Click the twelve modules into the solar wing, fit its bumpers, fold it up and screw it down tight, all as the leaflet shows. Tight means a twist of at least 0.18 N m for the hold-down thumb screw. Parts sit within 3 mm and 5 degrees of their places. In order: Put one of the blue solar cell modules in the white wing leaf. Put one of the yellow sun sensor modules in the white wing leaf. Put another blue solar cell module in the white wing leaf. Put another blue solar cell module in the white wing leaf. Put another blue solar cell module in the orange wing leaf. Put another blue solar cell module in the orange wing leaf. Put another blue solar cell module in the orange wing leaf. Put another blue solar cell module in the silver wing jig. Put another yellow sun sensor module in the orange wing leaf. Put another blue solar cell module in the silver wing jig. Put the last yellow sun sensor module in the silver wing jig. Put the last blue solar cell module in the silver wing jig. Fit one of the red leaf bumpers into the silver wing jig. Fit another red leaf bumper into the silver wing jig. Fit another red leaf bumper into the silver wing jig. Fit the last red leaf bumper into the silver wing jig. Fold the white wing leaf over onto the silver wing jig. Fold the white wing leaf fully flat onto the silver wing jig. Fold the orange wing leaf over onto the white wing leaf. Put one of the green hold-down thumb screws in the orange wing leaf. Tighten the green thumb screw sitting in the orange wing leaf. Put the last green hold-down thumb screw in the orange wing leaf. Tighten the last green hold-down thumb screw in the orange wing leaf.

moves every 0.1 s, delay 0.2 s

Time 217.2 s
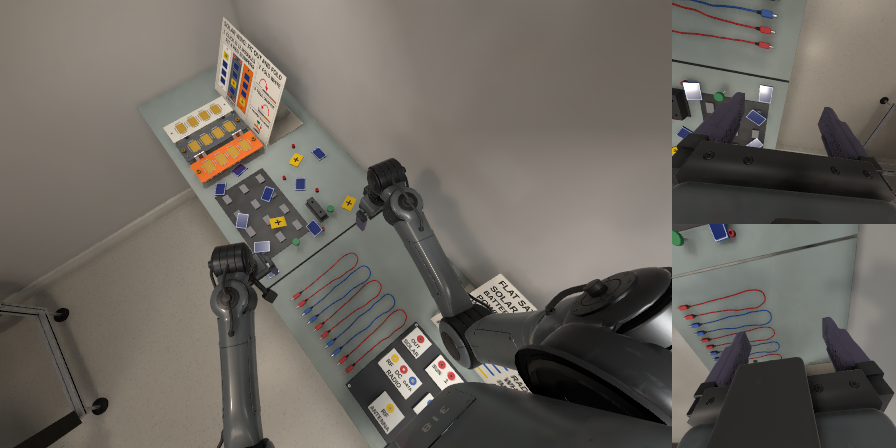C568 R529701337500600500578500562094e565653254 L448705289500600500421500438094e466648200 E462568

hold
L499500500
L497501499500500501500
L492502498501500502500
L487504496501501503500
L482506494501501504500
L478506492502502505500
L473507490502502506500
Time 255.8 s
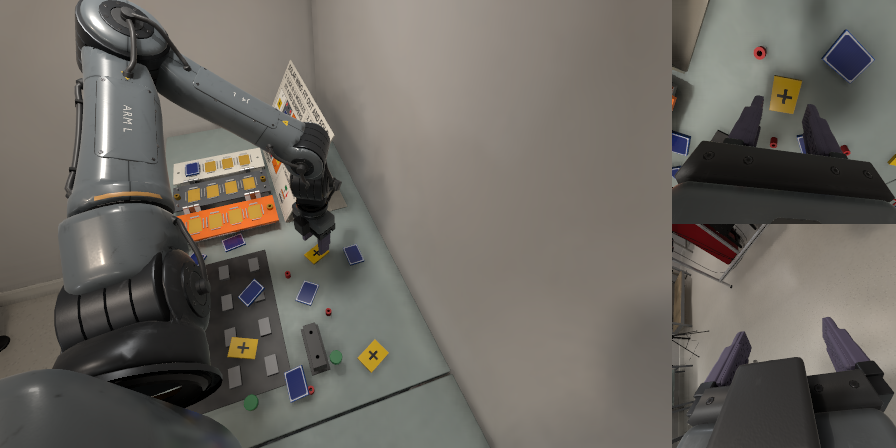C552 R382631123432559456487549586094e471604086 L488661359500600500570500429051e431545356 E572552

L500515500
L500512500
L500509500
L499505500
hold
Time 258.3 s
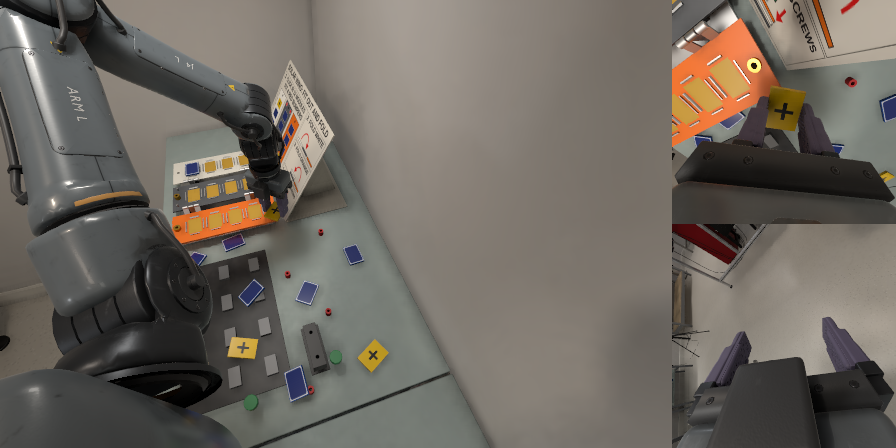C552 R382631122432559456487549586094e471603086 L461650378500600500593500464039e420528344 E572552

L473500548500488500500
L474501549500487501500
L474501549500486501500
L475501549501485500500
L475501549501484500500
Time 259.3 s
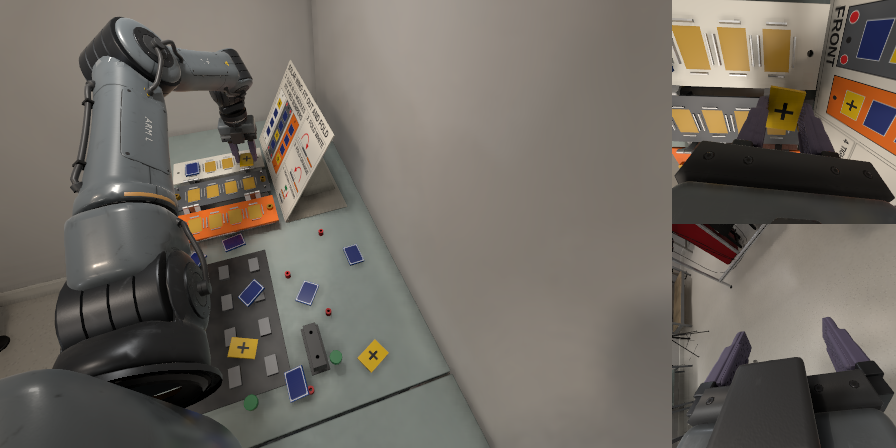C552 R382631123432559456487549586094e471604086 L431651432500600500598500518039e429550358 E572552

L491504518500493500500
L491506517501495500490
L493512513501497501490
L495515508500498501490
L498510503
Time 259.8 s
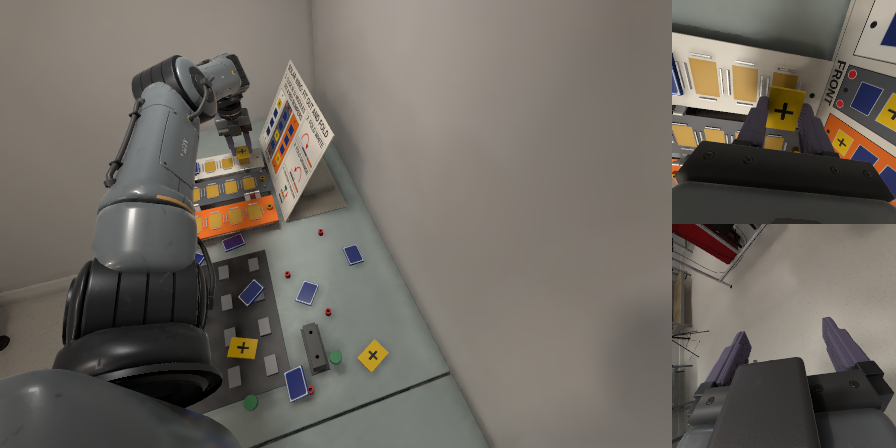C552 R382631123432559456487549586094e471604086 L426653443500600500596500529039e438563362 E571552

hold
hold
hold
hold
hold
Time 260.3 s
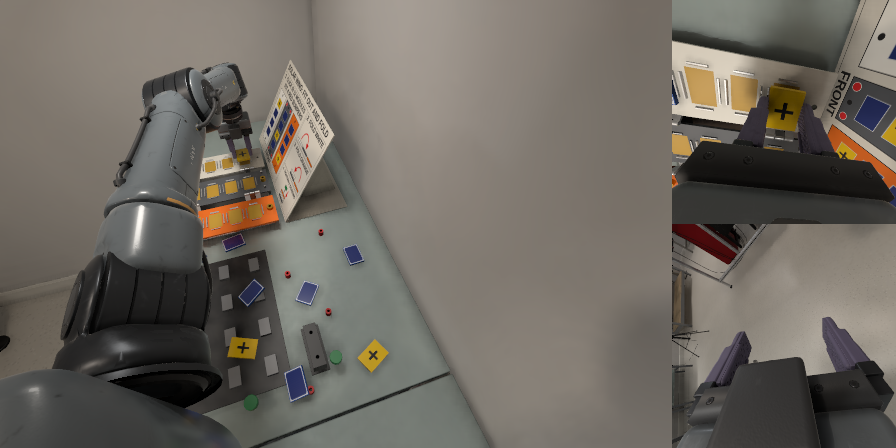C552 R382631123432559456487549586094e471604086 L425657444500600500595500531039e439568363 E572552

L500504500
L500508501
L499509500
L499509500
L499508500
L500507500
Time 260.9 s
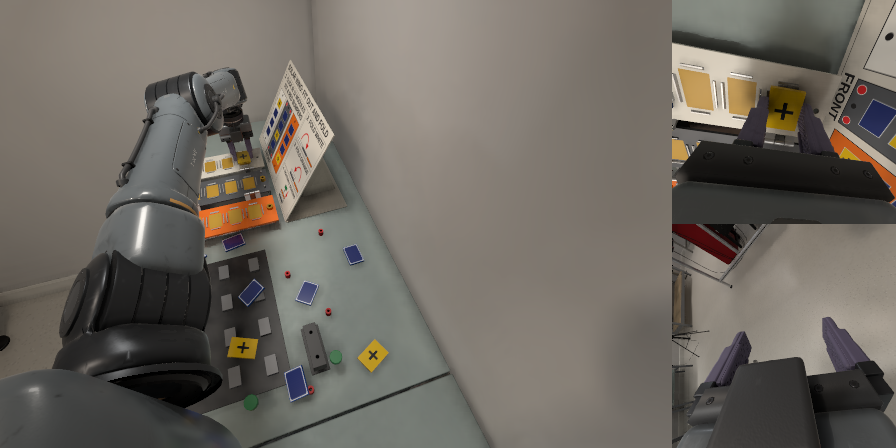C552 R382631122432559456487549586094e471604086 L425660444499600500595501531039e439569363 E572552

L500508500
L500511499
L500511500
L500512500
hold
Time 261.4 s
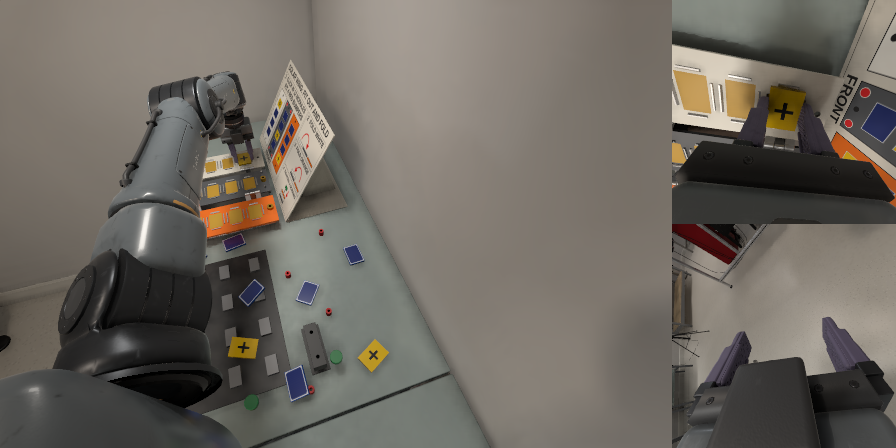C552 R382631122432559456487549586094e471604086 L425661444500600499595501531039e439571363 E571552

hold
L500509500
L500505500
L500503500
L500502500501500500500
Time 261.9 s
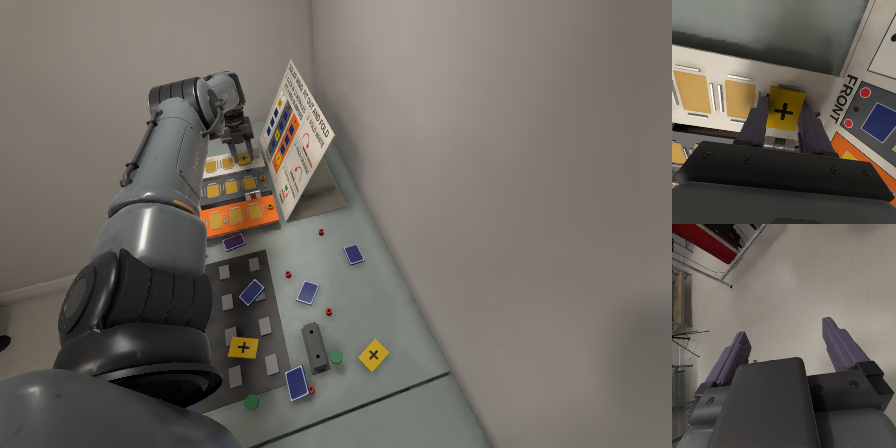C552 R382631123432559456487549586094e471604086 L425661444500600499595500531039e439571363 E572552

L500501500
hold
hold
L500501501501500500510
L500501500501500500507
hold
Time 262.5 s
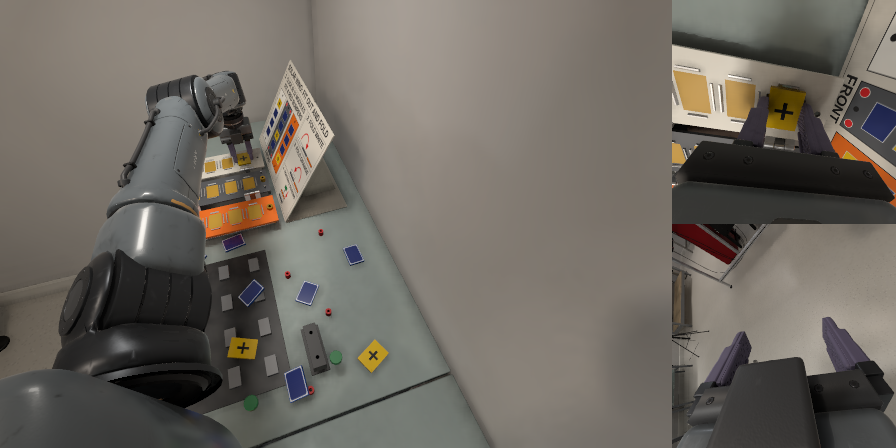C552 R382631123432559456487549586094e471603086 L425661444500600499595500531039e439570363 E572552

hold
L500502500
hold
L500499500
L500491500
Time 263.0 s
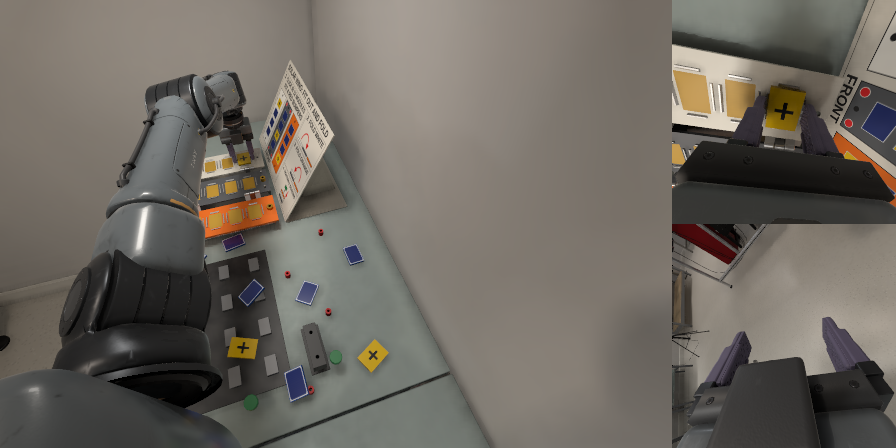C552 R382631122432559456487549586094e471604086 L425661444500600500595500531046e439570363 E572552

L500481501
L500477501
L500479500
L500487499
hold
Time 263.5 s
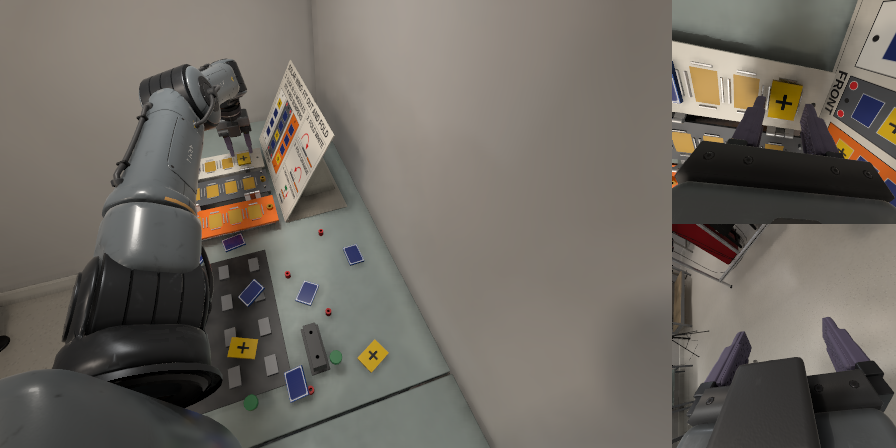C552 R382631123432559456487549586094e471604086 L425653444500600501595500531046e439566363 E571552

hold
hold
hold
L501500501e500497500
Le500493499
hold
